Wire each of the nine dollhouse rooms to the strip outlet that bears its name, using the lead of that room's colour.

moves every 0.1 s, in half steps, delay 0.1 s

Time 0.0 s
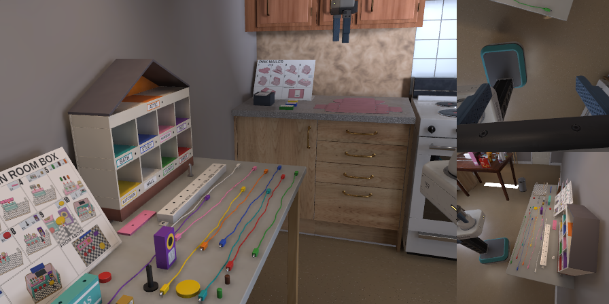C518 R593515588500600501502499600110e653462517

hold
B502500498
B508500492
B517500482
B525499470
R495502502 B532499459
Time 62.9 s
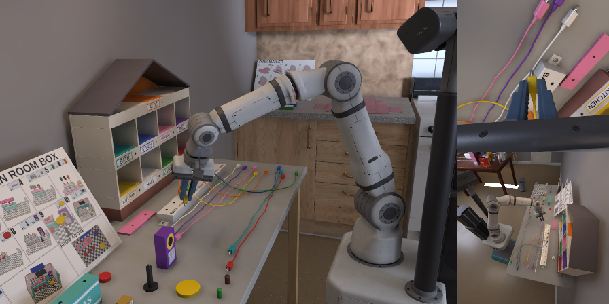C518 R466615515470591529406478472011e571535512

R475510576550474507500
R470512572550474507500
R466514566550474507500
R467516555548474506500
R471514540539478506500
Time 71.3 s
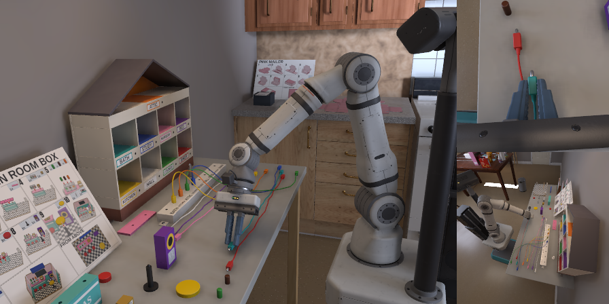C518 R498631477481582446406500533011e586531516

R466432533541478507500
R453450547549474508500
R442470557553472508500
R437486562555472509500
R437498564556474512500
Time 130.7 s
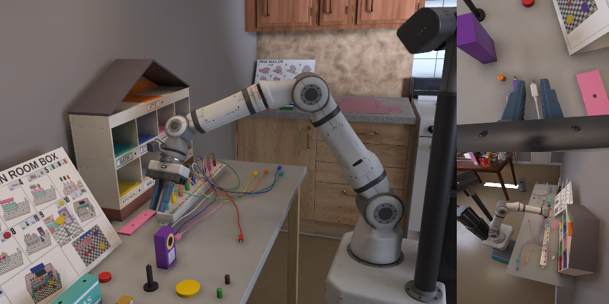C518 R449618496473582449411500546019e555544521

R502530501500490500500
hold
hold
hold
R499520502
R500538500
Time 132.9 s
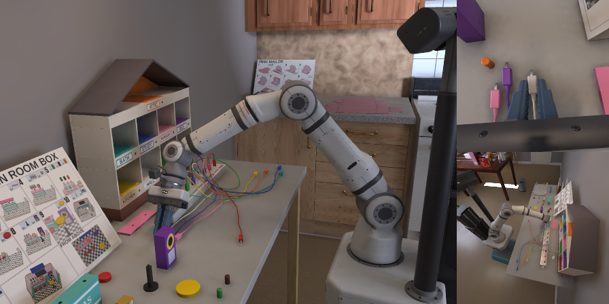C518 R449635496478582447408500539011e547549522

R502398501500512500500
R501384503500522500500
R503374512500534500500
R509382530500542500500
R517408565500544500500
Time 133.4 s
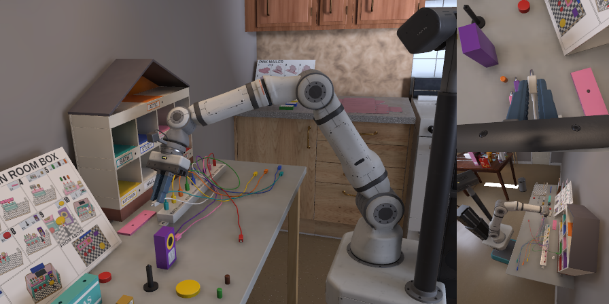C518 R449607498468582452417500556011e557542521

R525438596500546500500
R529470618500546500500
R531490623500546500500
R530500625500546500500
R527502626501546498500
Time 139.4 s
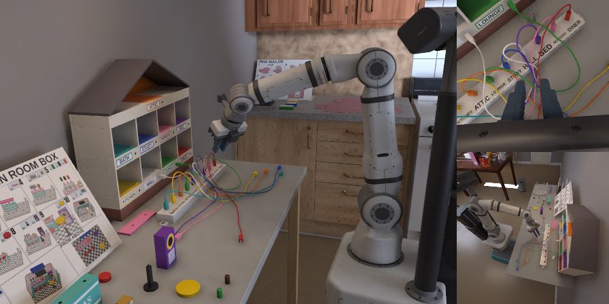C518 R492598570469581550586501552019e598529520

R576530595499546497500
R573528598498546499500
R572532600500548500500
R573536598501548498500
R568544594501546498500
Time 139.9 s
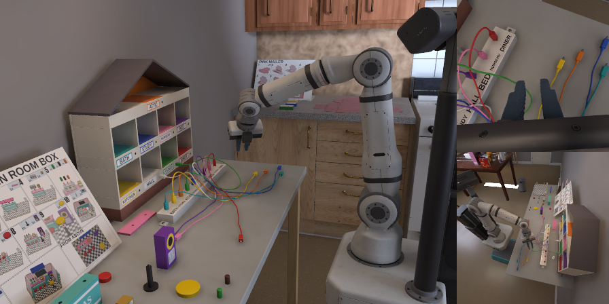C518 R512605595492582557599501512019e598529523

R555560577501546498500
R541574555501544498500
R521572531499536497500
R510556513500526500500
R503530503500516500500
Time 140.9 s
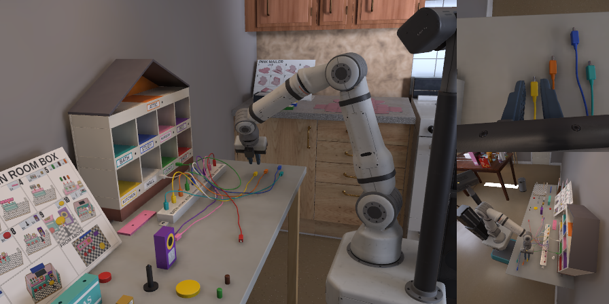C518 R523624610516582555596500471019e583533534

R499546497
R498538499
R501528498
R500520500
R500512500
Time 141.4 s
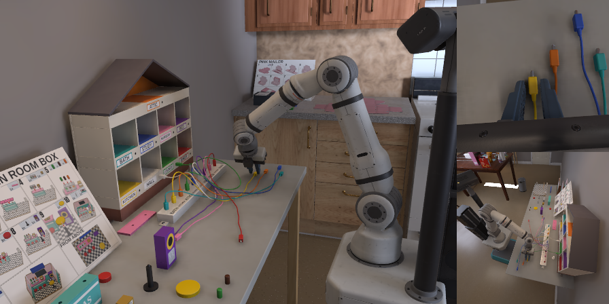C518 R523634610519582554594500466019e578535537

hold
hold
R500500500500500500481
hold
hold
hold
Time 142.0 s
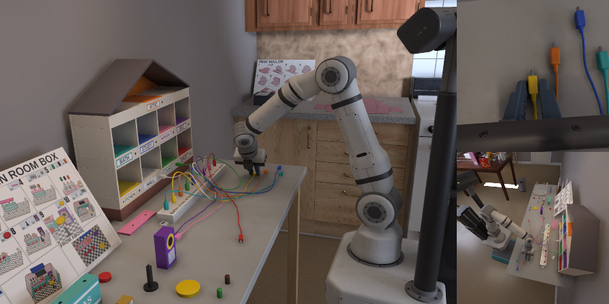C518 R523635610519582554594500466012e577535537

hold
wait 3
R500466500
R499432497
R490400487500490500500
R476390476500478500500
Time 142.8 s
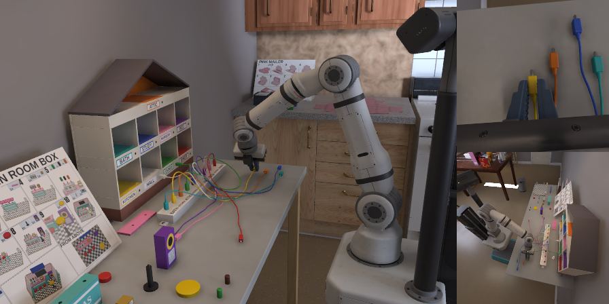C518 R523628610519582554594500466011e580534535

R456398452500468500500
R437422430500462500500
R420448414500458500500
R414466407500458500500
R412474406500458500500
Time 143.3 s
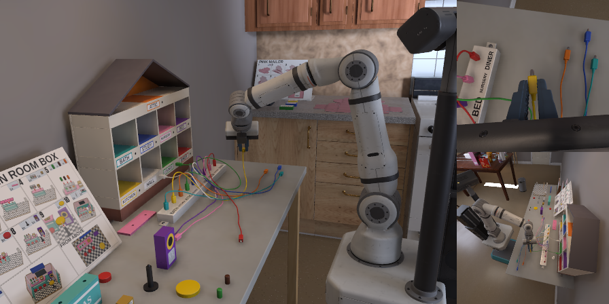C518 R510606595503582558600500495011e590530526

R411476406498458499500
R411476406497456501500
R411476406499456502500
R406478410500456500500
R400482414500458500500
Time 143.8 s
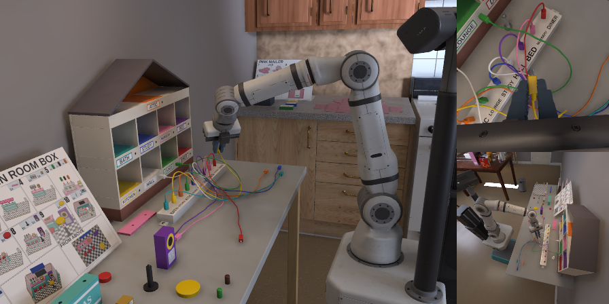C518 R485598568479582554593500536011e586531521

R393488422497458501500
R390492427497458501500
R384502436499456502500
R384516442499456502500
R391544456499456502500
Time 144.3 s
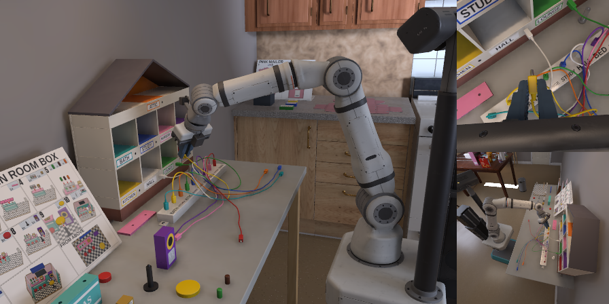C518 R456596548461582542573500569011e569536519

R404572470499458502500
R429594488499458502500
R453600501499458502500
R474584508499466502500
R485562509500476500500
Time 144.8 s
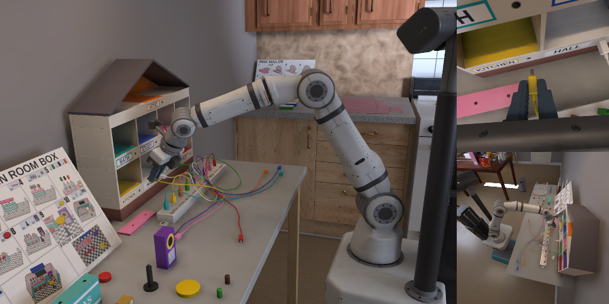C518 R438614543449582526545500589011e558542521

R493534506500486500500
hold
hold
hold
R490500507
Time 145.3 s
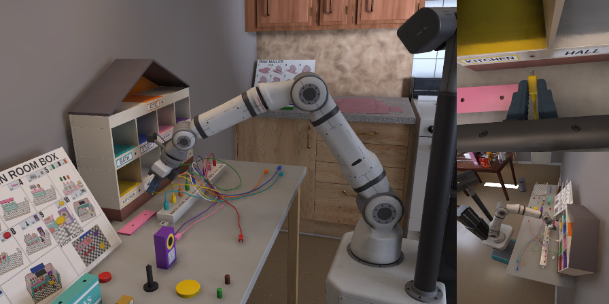C518 R436622544446582519534500594011e555544523

R482500512
R478502510
R482502507
R482498507
R479498508
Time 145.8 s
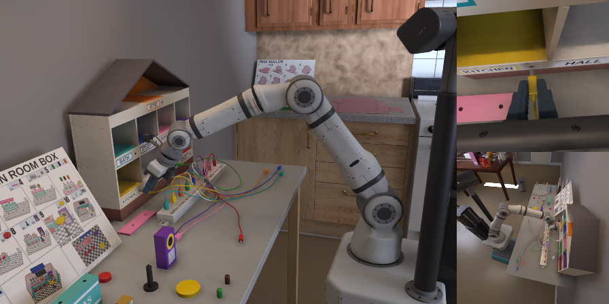C518 R432622546446582520534500594011e551546524

R477500507
R476502509
R476502509
R479502508
R477502507
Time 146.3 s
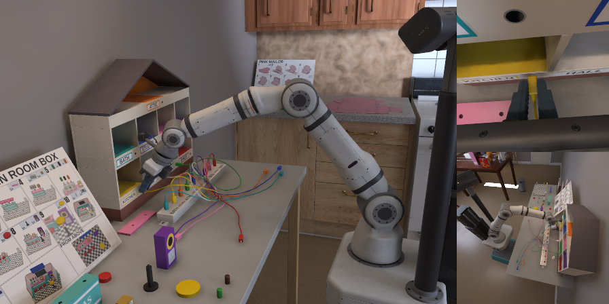C518 R429622547448583519534500594011e548549525

hold
hold
R490502502
R500502500
R503502499
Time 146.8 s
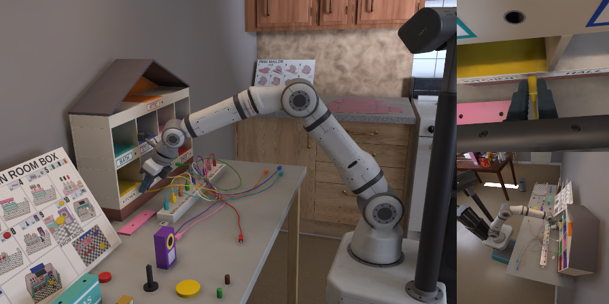C518 R429622547447583519534500594011e548548525

hold
R503500499
hold
R503500499501500498510
R501500498500500500508
hold
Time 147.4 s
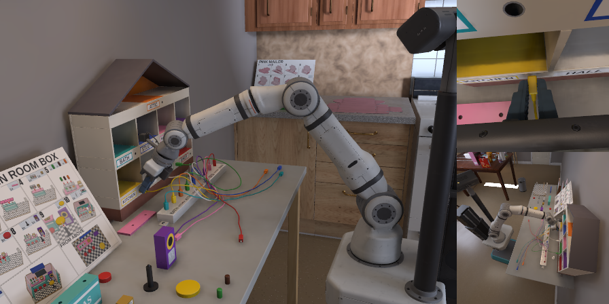C518 R429622547446582520534500594012e549547525

R500500500
hold
hold
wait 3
R513480495
R526460490
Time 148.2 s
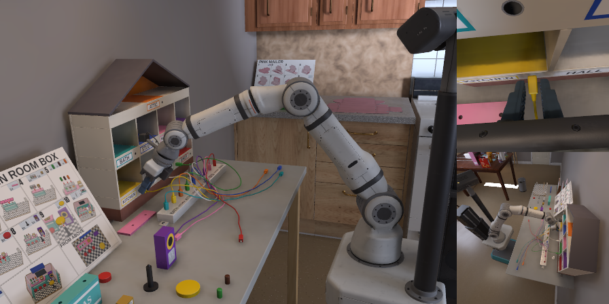C518 R429622547446582520534500594019e549548525

R542436484500490500500
R550430481500476500500
R559428480500464500500
R564434478498458499500
R572446475499454497500
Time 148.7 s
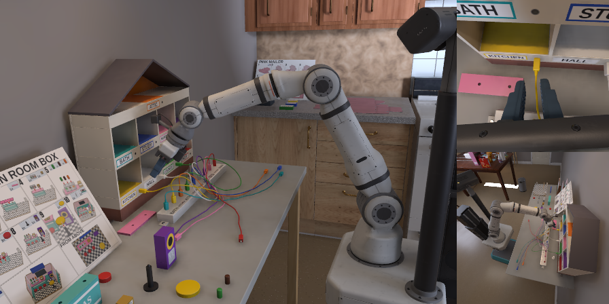C518 R442606542443581509516500599019e563539524

R578456471501452498500
R584468469500452500500
R587480466500454500500
R586492464500454500500
R585500457500452500500
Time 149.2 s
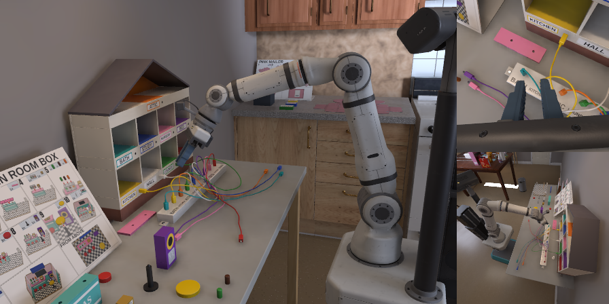C518 R465596533445582483470499595019e587531523

R579508450499452497500
R575514444499452497500
R567520438501452498500
R562526434500452500500
R558530429500452500500
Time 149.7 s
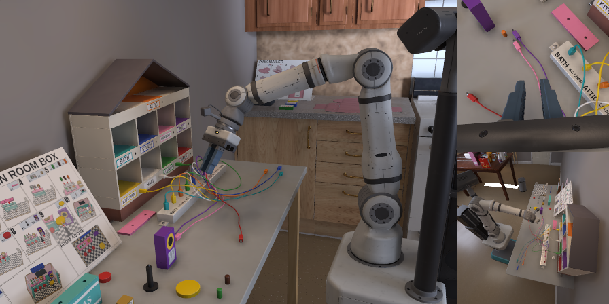C518 R483600520455582464436499577019e596529521

R556530428500452500500
R554530428501454498500
R552532427499454497500
R553538429498452499500
R548546436498452499500
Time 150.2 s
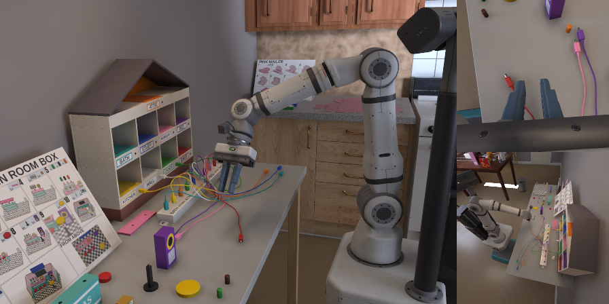C518 R497608501475582449410500544019e599529519

R541554446500454500500
R530560461500456500500
R516552479500462500500
R506542492499472497500
R501524498501486498500
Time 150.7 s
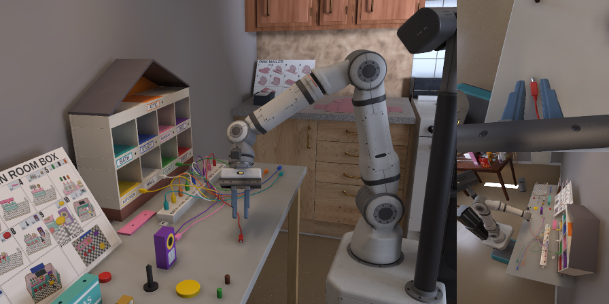C518 R505622490496582443400500507019e590530519

R502508501500496500500
hold
hold
hold
hold
R498518499500502500500
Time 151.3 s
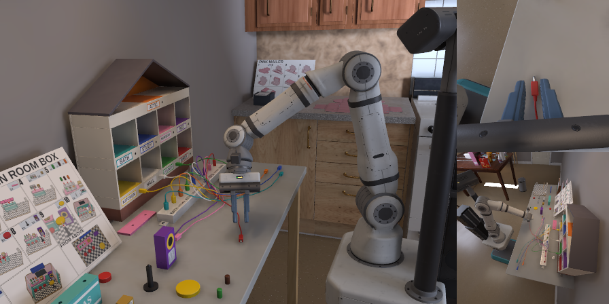C518 R505624490498582443400500503019e587530519

R497538497500504500500
R499548497500504500500
R500542500
R502530501
R500520500
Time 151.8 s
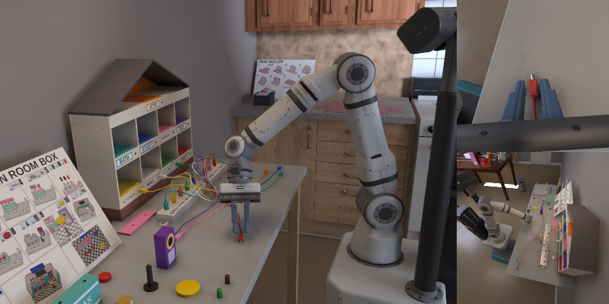C518 R505632490497582443400500505019e583531519

R500510500
R500506500
hold
R500500500
R500500500500500500481
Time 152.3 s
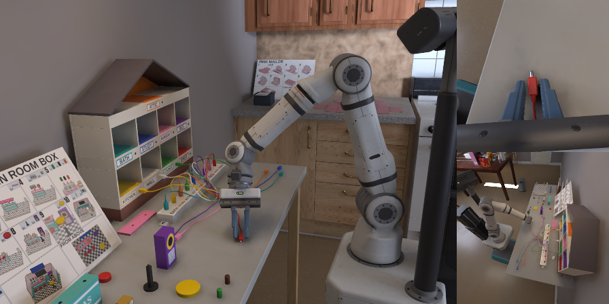C518 R505636490497582443400500505019e581532519

hold
hold
hold
hold
hold
R500468500
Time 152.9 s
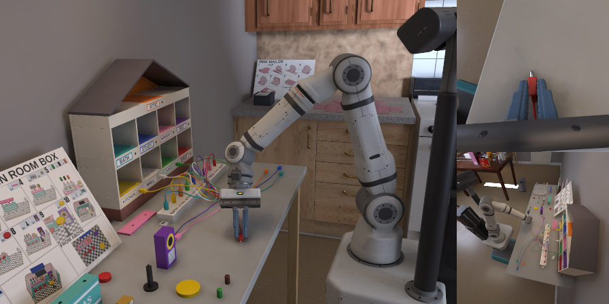C518 R505636490497582443400500505011e581532519

R498434504500502500500
R497404523500510500500
R495396546500518500500
R490410577500528500500
R488436602500536500500
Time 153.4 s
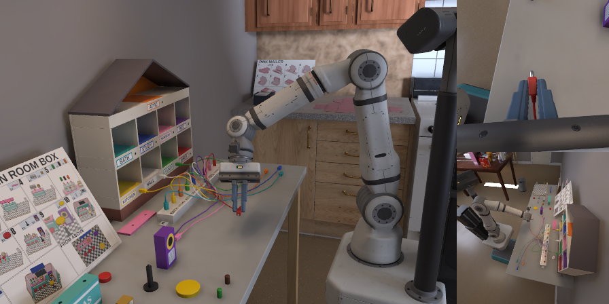C518 R504616497491582444401500514011e592530520

R485460618500540500500
R484472624500538500500
R486478625500538500500
R483480626501540498500
R485480627501540498500
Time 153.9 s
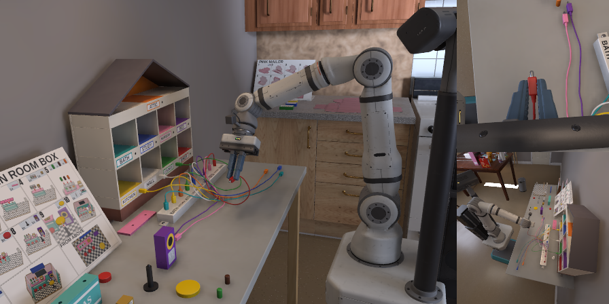C518 R500606528473582449412500547011e598529522

R483480628502540501500
R483480628502540501500
R483480626502540501500
R483480626500540500500
R483480628500538500500
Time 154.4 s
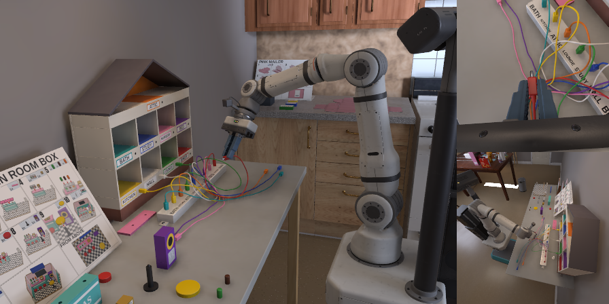C518 R497600561457582462434500575011e595530528

R478482628500538500500
R475486627502540501500
R468490626503540499500
R463494623503540499500
R454498624500540500500
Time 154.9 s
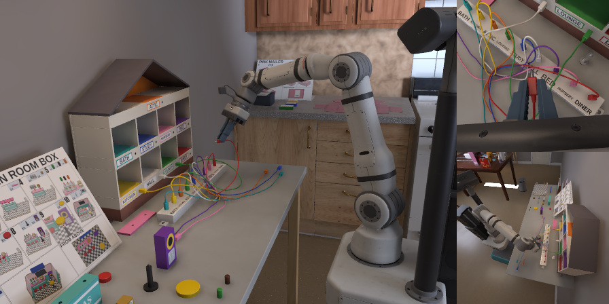C518 R491595594447582479464500593011e587533539

R453502621500540500500
R451508620502540501500
R448518617502540501500
R446544603502540501500
R447574584502540501500
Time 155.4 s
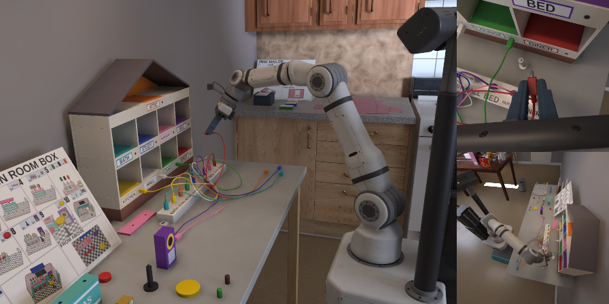C518 R477599628443582501503501600011e572544558

R455594552502540501500
R464598526502538501500
R474584510502532501500
R483562503500522500500
R491532500500512500500
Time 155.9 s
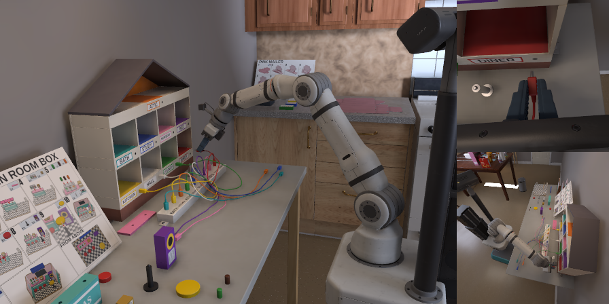C518 R469621636446582518532500595011e564549561

hold
hold
R500500500
hold
R492502508
R485502513
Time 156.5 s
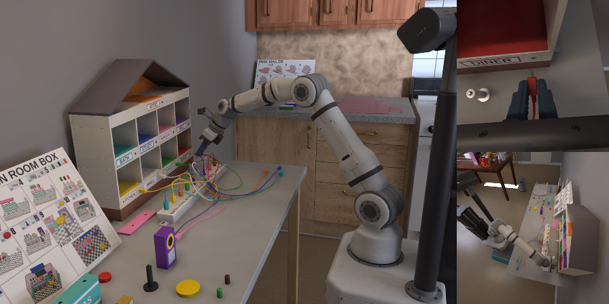C518 R468622636446582520534500594011e564550561

R481504513
R483502508
R482500505
R479500508
R479498508
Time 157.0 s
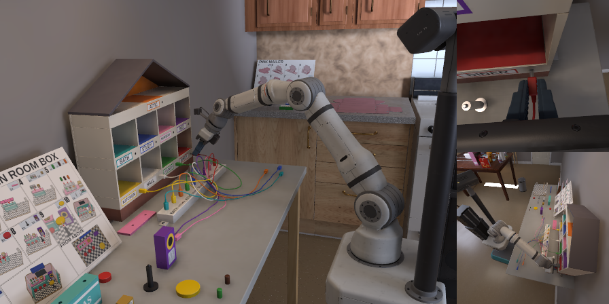C518 R464623638446582519534500594011e561553564

R474500508
R474502508
R477502507
R479502508
hold
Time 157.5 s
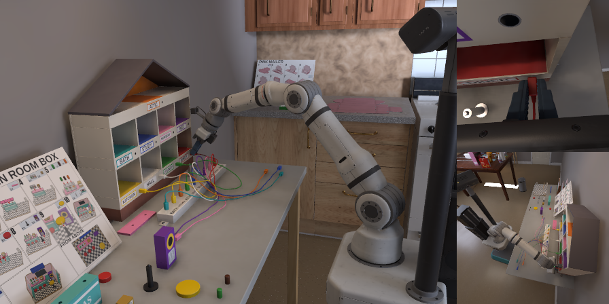C518 R462622639448583519534500594011e558556565

hold
R489502504
R500502500
R503502499
hold
hold
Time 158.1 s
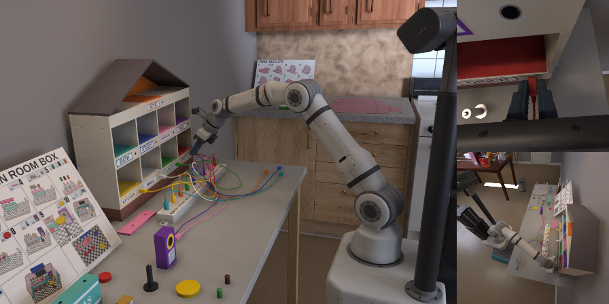C518 R462622639446582520534500594011e559554565

R502500501500500500510
R500500500500500500508
hold
R500500500
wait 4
R516476494
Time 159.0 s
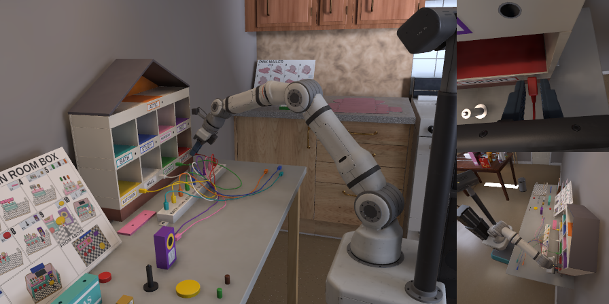C518 R462622639446582520534500594019e559554565

R533450489500502500500
R555422480500512500500
R565414476500526500500
R578416471500542500500
R589428467501552498500
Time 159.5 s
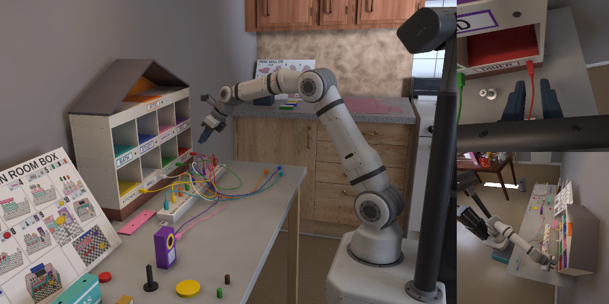C518 R474607635448581527546500589019e568545557

R598450462499554497500
R605468461498556499500
R612486464500556500500
R614500470501556498500
R615514477499556497500
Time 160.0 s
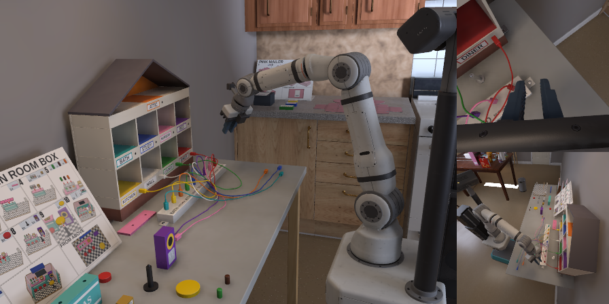C518 R504597625469581549585501552019e590531535

R616526486499556497500
R616536495499556497500
R613544502499556497500
R609552505499558497500
R604556507501558498500
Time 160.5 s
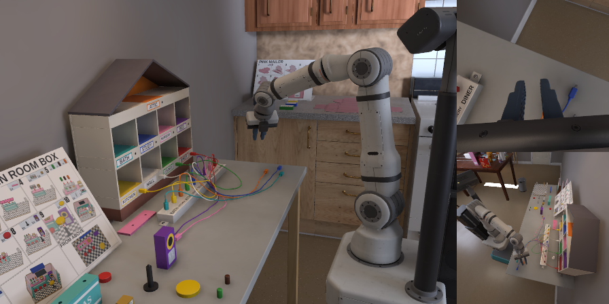C518 R530605623494582557600500510019e597529528

R587566506501556498500
R568574504498554499500
R540566503498546499500
R518550499501534498500
R504528500501518498500
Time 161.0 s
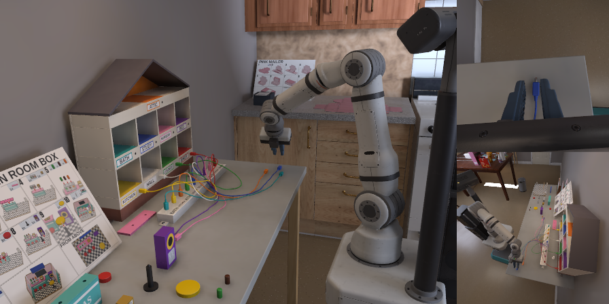C518 R548621624520582553593500464019e594530533

hold
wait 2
R500500500
hold
R500510500
R498528499499502502500
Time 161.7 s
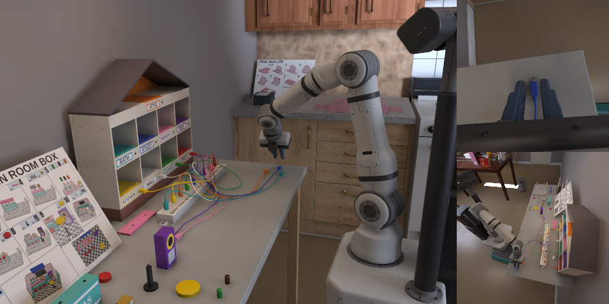C518 R548624624523582553592500460019e591531535

R499542497
R501544498
R501536498
R500524500
R500514500
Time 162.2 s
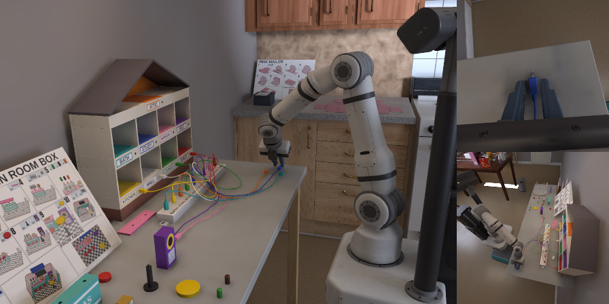C518 R548633624523582552591500459019e588532539

R500508500
hold
R500500500
R500498500500500500481
hold
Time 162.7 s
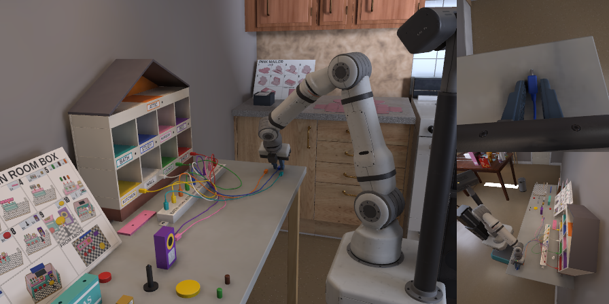C518 R548635624523582552591500459019e587533539

R500500500
hold
hold
hold
R500470500
R496436498500498500500
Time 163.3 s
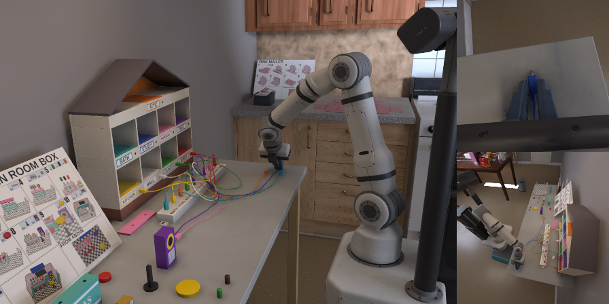C518 R548635624523582552591500459011e587533539

R488406488500490500500
R473394477500478500500
R452400459500466500500
R435416445500458500500
R423436433500456500500
